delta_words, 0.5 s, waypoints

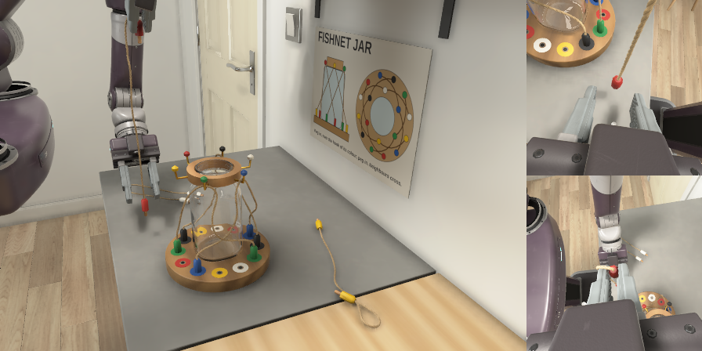R -203 65 746, -28 74 61, 91 0 42, 12. L -247 405 787, 25 71 -65, -93 -1 -37, 44. Base. Camera 487, 0 42 91, 100 0 0

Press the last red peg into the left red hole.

R right 1 up 1 tipaway 0 close 12 L right 10 up 2 near 30 cw 1 open 1 B500500500
